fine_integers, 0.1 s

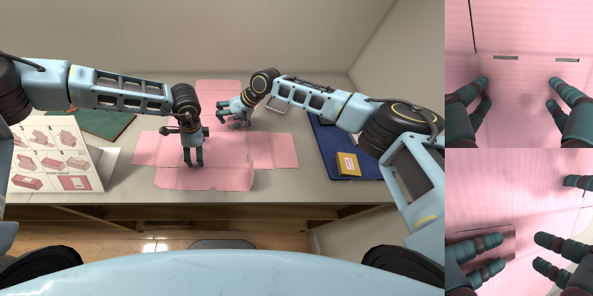R 561 -18 18, 9 47 -88, -2 88 47, 33, tips 19 -25 109, 19 25 110, -19 25 110, -19 -25 110. L 433 87 17, 0 0 -100, 100 1 0, 81, tips 19 49 131, 19 -49 131, -19 -49 131, -19 49 131. Base. Head 0 58. Camera 120 -1 536, 53 0 -85, 0 -100 0
56093,-1840,1755,114,29571,7408,3327,1862,-2476,10918,1857,2472,10961,-1857,2472,10960,-1857,-2506,10972,43286,8694,1650,22088,22276,22,8130,1850,4863,13148,1857,-4887,13076,-1857,-4854,13110,-1857,4868,13131,0,0,0,-12,10112

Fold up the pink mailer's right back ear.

56199,-5081,4766,80,29765,6633,3379,1862,-2538,10938,1857,2496,10971,-1857,2497,10971,-1857,-2464,11025,43142,8826,476,22174,22243,70,8156,1950,4863,13148,1857,-4911,13054,-1857,-5358,13187,-1857,4853,13144,-3,2,-2,-8,10108
